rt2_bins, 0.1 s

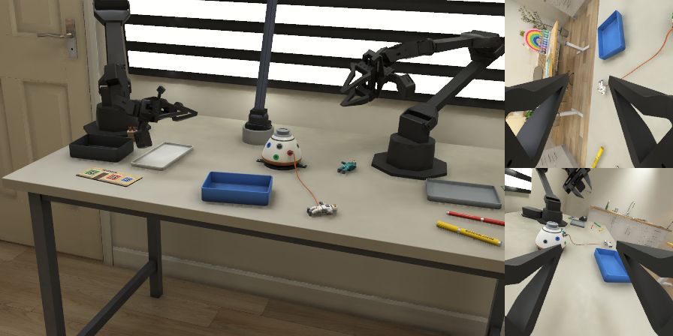R 300 -106 153, 1 100 -4, 95 0 32, 66. L 266 300 231, 71 -52 -48, -58 -3 -82, 48. Camera 1594 471 542, -89 -27 -36, -30 95 3

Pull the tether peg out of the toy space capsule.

0 128 128 128 128 128 128 0 125 121 122 139 129 118 69
